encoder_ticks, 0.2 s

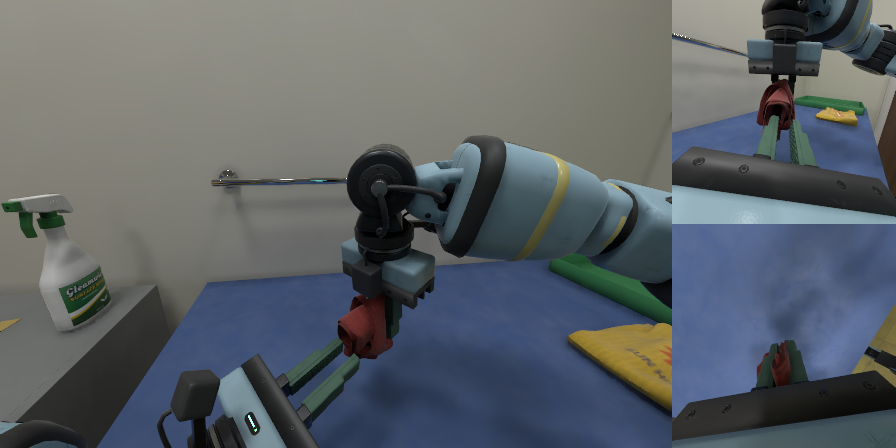R joints 149 26 -88 94 -76 104 125, 533 -122 135, 6 -11 -99, -83 -56 1, 11. L joints 134 35 -108 135 -30 -48 -75, 481 -49 138, 56 -82 12, -80 -57 -17, 17. Torso joints 214. Base. Head -8 18. Camera 265 -13 375, 94 -13 -31, -14 -99 0
3746,2348,1043,3116,1186,3230,3465,11,3572,2448,822,3582,1711,1501,1197,17,214,0,0,2048,1957,2253

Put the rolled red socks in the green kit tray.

3746,2348,1043,3117,1186,3230,3465,9,3572,2447,822,3582,1712,1500,1196,17,214,0,-27,2048,1957,2253
